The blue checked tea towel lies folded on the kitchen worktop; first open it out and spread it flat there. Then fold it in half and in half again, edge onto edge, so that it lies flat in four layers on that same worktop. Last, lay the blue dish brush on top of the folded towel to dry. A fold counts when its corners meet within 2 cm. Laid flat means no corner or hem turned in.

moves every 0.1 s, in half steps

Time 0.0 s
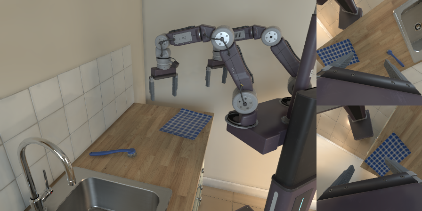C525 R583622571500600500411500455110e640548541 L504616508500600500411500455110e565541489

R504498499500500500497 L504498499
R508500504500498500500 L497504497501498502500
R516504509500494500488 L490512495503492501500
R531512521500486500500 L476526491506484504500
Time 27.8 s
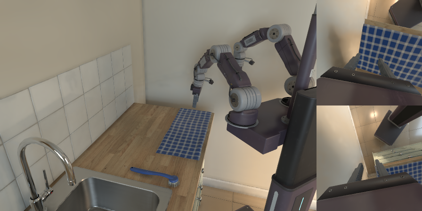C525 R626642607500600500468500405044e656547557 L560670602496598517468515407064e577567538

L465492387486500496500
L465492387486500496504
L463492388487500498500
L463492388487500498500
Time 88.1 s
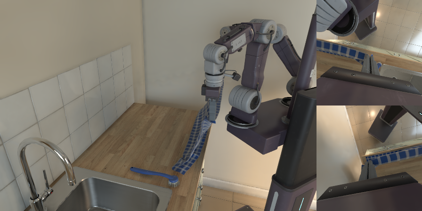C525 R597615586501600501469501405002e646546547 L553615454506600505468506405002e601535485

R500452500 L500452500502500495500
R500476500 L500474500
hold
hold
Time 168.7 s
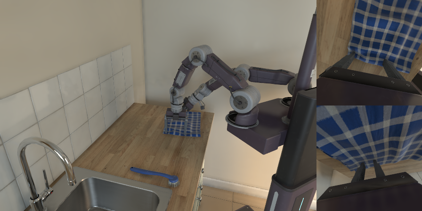C525 R526686596434573515480502402030e616601559 L522688541498600501599502485100e549566519

hold
hold
R501504504
R501504510
R504504518
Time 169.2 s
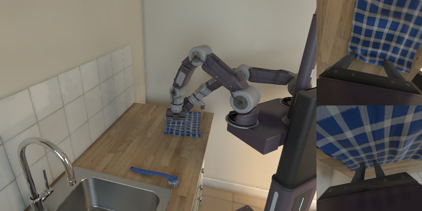C525 R526686597434573515480501402030e616601559 L522688541498600501599502485100e549566519

R506504523
R507504525
R507504525
R505504521
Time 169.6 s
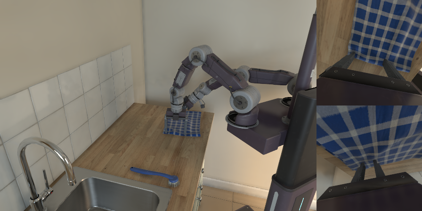C525 R527686601434573515480501402030e617604561 L522688541498600501599502485100e549566519

R503504516
hold
hold
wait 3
R501498504
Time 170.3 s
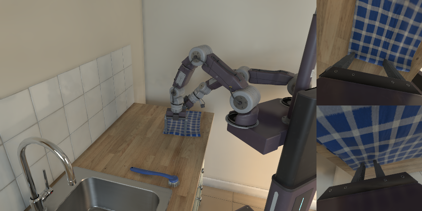C525 R527686602434573514480501402030e618605562 L522688541498600501599502485100e549566519

R503490503500500500504
R511476502499500498500
R523462500498502494520
R544454498497502486500
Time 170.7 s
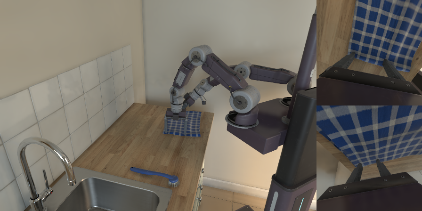C525 R530680602436575514479501402050e618598562 L522688541498600501599502485100e549566519

R564452495495502479520
R579450496493502473500
R589450494494504470519
R595452494493504468500
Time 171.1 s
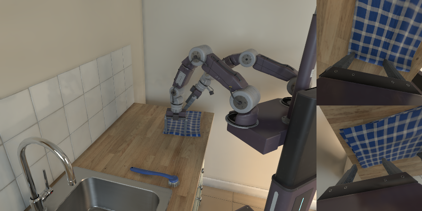C525 R544671601448585513478501402089e623580561 L522688541498600501599502485100e549566519

R595454494491506469512
R593458493492510471500
R586464491493512475504
R566476494496510482500
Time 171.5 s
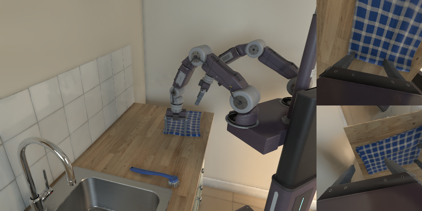C525 R565661600467594511471501404105e630567559 L522688541498600501599502485100e549566519

R543486496498508488500
R523494498497504492500
hold
hold
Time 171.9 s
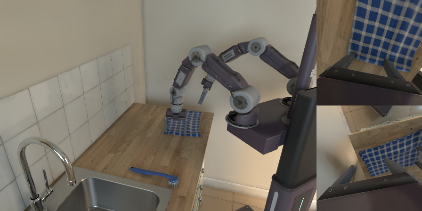C525 R569660599471595511469501405105e632564558 L522688541498600501599502485100e549566519

hold
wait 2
R497500499
hold
hold
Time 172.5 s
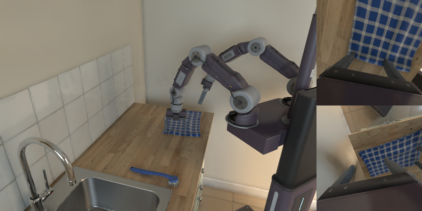C525 R569660599471595511469501405105e632564558 L522688541498600501599502485100e549566519

hold
L504506499
L504494499
L501476491499504496500
L497454480499510498500
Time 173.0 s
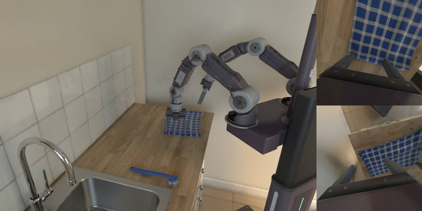C525 R568661599472595510469501405105e632564558 L522686541499600500599501484100e549564518

R506498498 L493438462500518500500
L490434446500526500500
L487448437499530498500
L484468436499534498500
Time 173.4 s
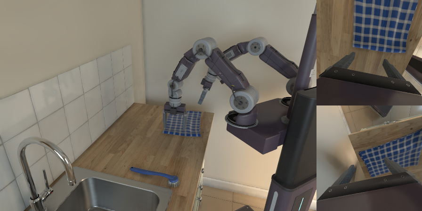C525 R569660599471595510469501405105e632564558 L520674531500600501594501467100e552555509

R500500500 L483486438498536501500
L483496440498536501500
L485500439498536501500
L485500438500536500500
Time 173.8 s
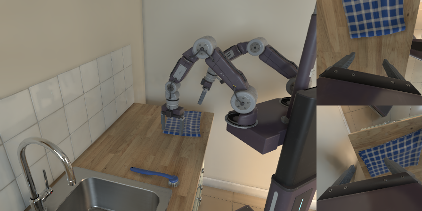C525 R568661599471595510469501405105e632564558 L515672518500600501583500444100e550553501

L485502438500536500500
L485502438498534501500
L485502439498534501500
L485500439498536501500
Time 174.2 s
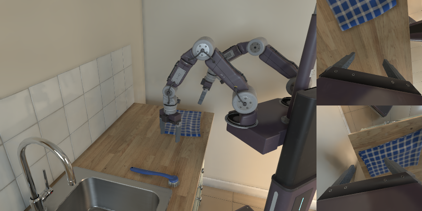C525 R568660599471595510469501405105e632564558 L512673505500600501566500424100e547553494

L485500439498536501500
L485500439498536501500
L485500439498536501500
L485500438500536500500
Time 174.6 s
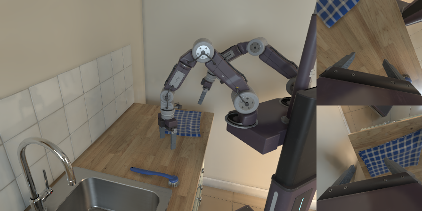C525 R568660599471595510469501405105e632564558 L509673494500600500546500411100e545553487

L485500438500536500500
L483500440499536503500
L483502440499536503500
L485500439498536501500
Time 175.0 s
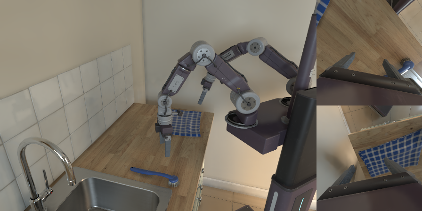C525 R568660599471595510469501405105e632564558 L504674480500600501518501402100e543555480

L485500439498534501500
L485500439498534501500
L485500439498536501500
L485500438500536500500
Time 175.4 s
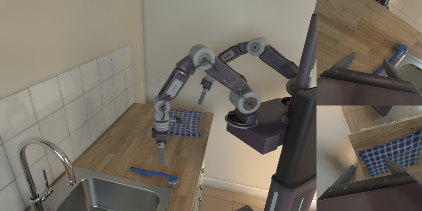C525 R568660599471595510469501405105e632564558 L500674467500600500492500400100e541557473

L485500439500536500500
L485500439498536501500
L486500441498534501500
L487500445498530501500
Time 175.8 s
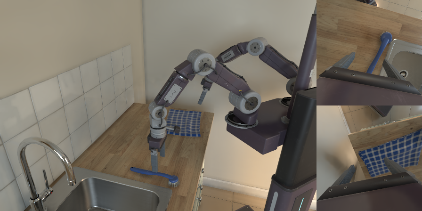C525 R568660599471595510469501405105e632564558 L497675454501600501466501406100e540561466

L490500459498522501500
L493500475498516501500
L498500488
hold
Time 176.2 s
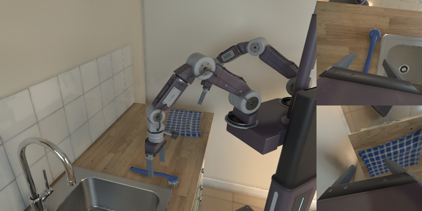C525 R568660599471595510469501405105e632564558 L495675448501600500455500411100e539563462

hold
hold
hold
hold
L504498501
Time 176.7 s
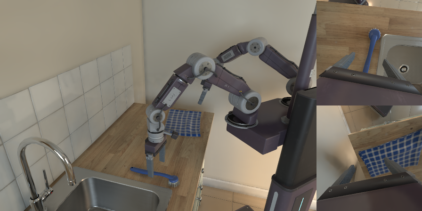C525 R568660599471595510469501405105e632564558 L495675448500600500455500411100e539563462

hold
hold
hold
R516502499 L502504499501500502492
R535508498 L502512499501500502471
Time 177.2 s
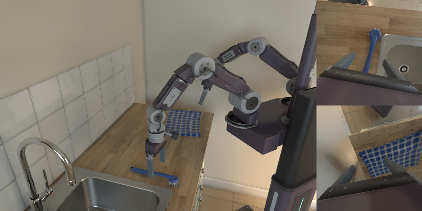C525 R570661599471595510469501405105e632563558 L495676448500600500455500411097e539563462

R563514499501500502500 L504524499500502500500
R586520498501500504500 L504534501500502500473
R596522496501500504500 L504536501
R594522497501500504500 L504534499500500500490
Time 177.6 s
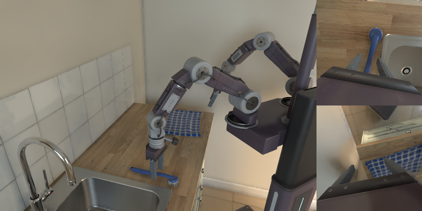C525 R587665598469594511469501405105e640557559 L495683448500600500454500411046e536567462

R573518498 L502530499
R548512498 L502524499500500500497
R523506498 L500516500
L502510499
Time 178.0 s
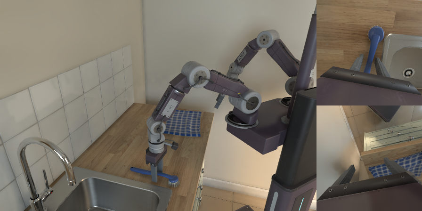C525 R596668598468594512469501405105e645555560 L495688448501600500454500411042e534571461

hold
hold
R504500501
hold
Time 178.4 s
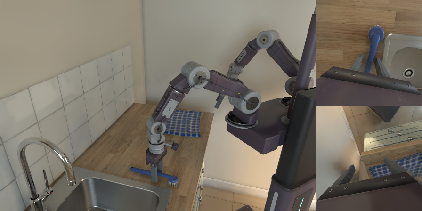C525 R596668598468594511469501405105e645555560 L495688448500600500454500411042e534571461

R502500499
hold
hold
R504498499
hold
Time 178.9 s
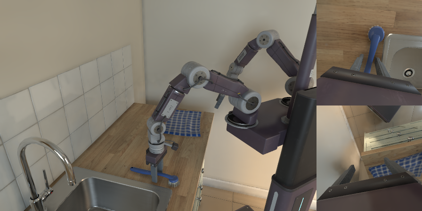C525 R596668598469594511469501405105e644555560 L495688448501600500454500411042e534571461

hold
hold
L500498500500500500460
L500498500500500500460
L503498501500500500460
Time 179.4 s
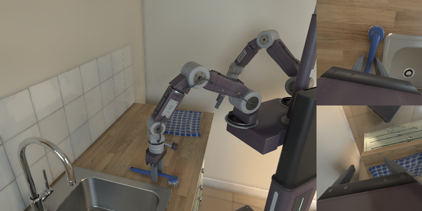C525 R596668598468594511469501405105e645555560 L495688448501600500454500411037e534571461

L503498501501500502463
hold
L502498499500500500500
hold
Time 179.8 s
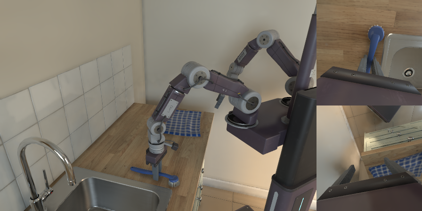C525 R596668598468594511469501405105e645555560 L495688448500600500454500411017e534571461

hold
hold
hold
R491504503499500498491
R477510508497500497467
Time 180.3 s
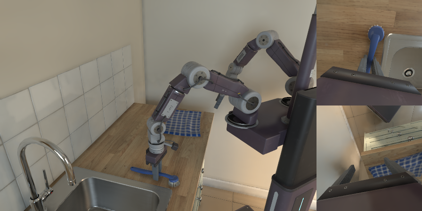C525 R594668599469595511469501405104e644555560 L495688448500600500454500411017e534571461

R455520516495498493500
R434528523495496491460
R423534527492496490474
R423536527492496490481
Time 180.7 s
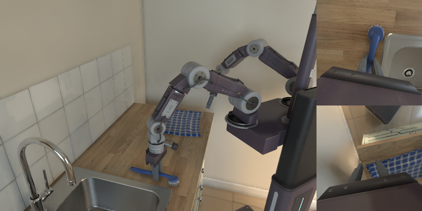C525 R580675603476597505471498404033e634567564 L495688448500600500454500411017e534571461

R432538524495496491500
R445538519496498495494
R460536514
R472534510
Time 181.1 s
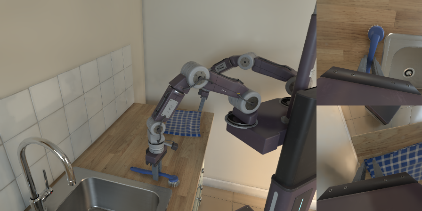C525 R569683607481598502472497404025e626586568 L495688448500600500454500411017e534571461

R483524506 L504498499
R491514505
R497506503
hold
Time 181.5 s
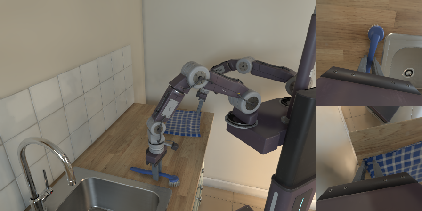C525 R567686608480598502472497404025e625592569 L495688448500600500454500411017e534571461

R502498499
hold
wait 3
R504496501
hold
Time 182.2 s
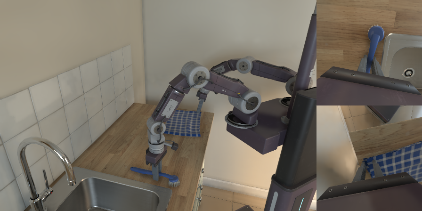C525 R567686608480598503472497404025e625592569 L495688448500600500454500411017e534571461

hold
hold
R499500498
R497502499
R497506499
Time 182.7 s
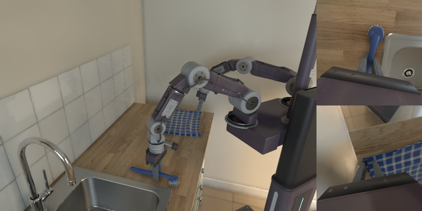C525 R567686608480598503472497404025e624592569 L495688448500600500454500411017e534571461

R500510500498498501500
R500510500
R502508499500500500497
R502508499500500500508
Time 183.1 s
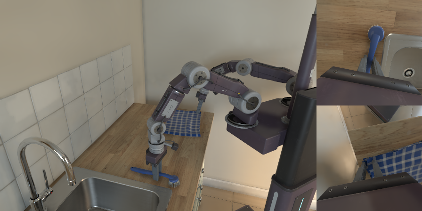C525 R566688608479598502473496404023e624595569 L495688448500600500454500411017e534571461

R502510499
hold
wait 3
R503510501500500500495
R503510501500500500490
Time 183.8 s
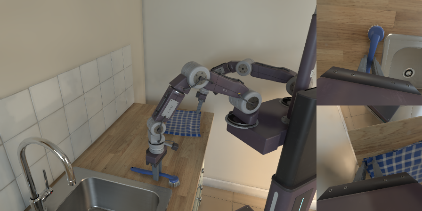C525 R566688608479598502473496404015e624595569 L495688448500600500454500411017e534571461

R503510503500500500490
R504510505500500500497
R505510507
R506510506
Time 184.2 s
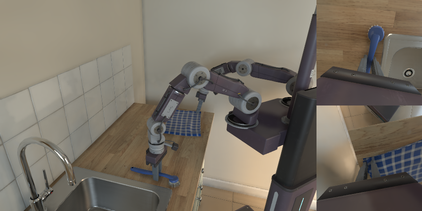C525 R566688609479598501473496404012e624596569 L495688448500600500454500411017e534571461

R506510506
hold
hold
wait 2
R504508501 L503488503
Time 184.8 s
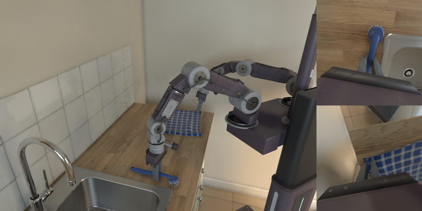C525 R567688609479598501473496404012e625596570 L495688448500600500454500411017e534571461

R505504502 L505476507
R505498502 L508462518500502500500
R506490504502500499506 L511452532500504500500
R508478506 L521452554500510500500
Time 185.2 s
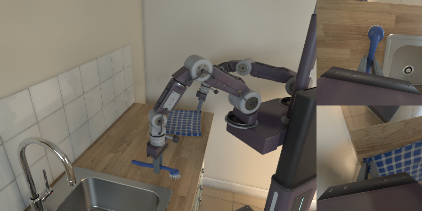C525 R567686610479598502473496404013e625595570 L497680453500600500452500412017e537565463

R512466504503500501530 L529460572500516500500
R525452498503502503500 L537470587502518499500
R537444489506504504531 L539478594502520499500
R550438480508506506500 L539484599502522499500
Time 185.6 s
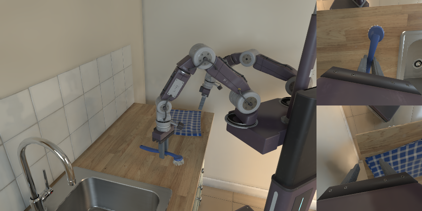C525 R572676609477597506471499404072e628582568 L504675472500600499441499420017e542556474

R563438474509506507523 L539490601502522499500
R574448468505504507500 L539494601502520499500
R573460466502502506507 L539498601502520499500
R557474474501500504500 L540498603502522499500
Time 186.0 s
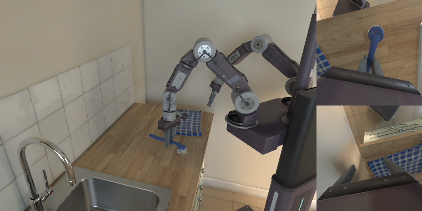C525 R586666603472595511468501405100e638561562 L512674493500600499429499429017e546552486

R538486482 L540500603502522499500
R520494491 L538500603502520499500
L538500603502520499500
L540498603504522499500
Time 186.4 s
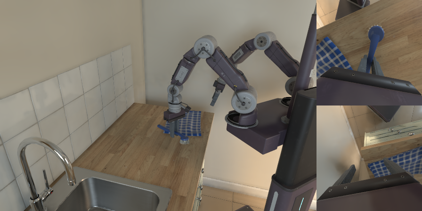C525 R589665602472595511469501405100e641557560 L519674515500600499419499441017e550552499

L540498603504522499500
L540498603502520499500
L540498603502520499500
L540500603502520499500
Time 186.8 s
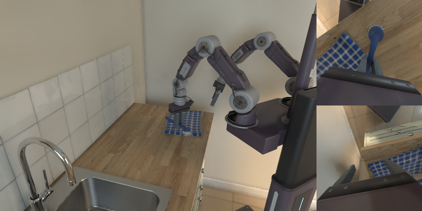C525 R590665602472595510469501405100e641557560 L527674536500600499411499454017e555553511

L539500605502520499500
L538500603502522499500
L537500601502520499500
L537506593502516499500
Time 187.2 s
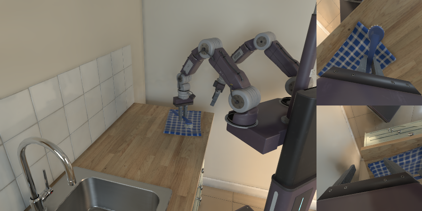C525 R589665602472595510469501405100e641557560 L535674557500600499406499467017e561558522

L533514582502514499500
L526524567
L520528552
L514524535
